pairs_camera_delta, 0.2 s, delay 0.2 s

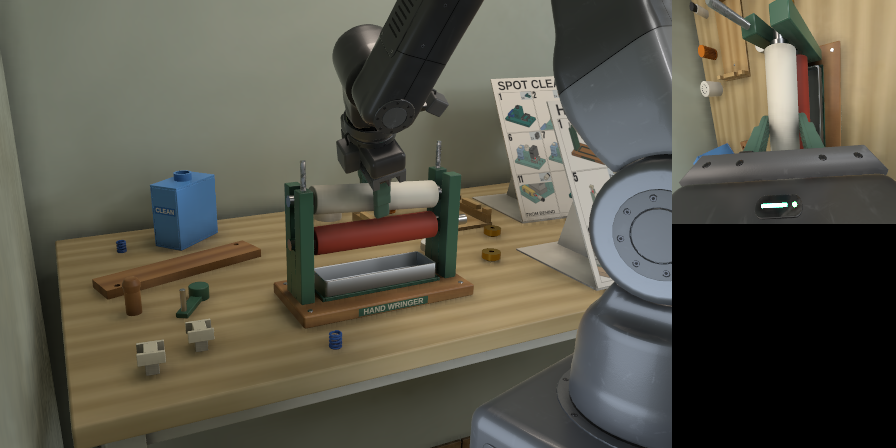R 54 -38 936, 7 66 75, 36 69 -63, 40. Base. Camera 1230, 0 -95 -32

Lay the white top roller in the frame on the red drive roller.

position x=+0 y=+7 z=+3 rotation rx=+1.5 ry=+1.5 rz=-3.7 grip=-40 | base forward=+0 left=+0 turn_left=+0.0
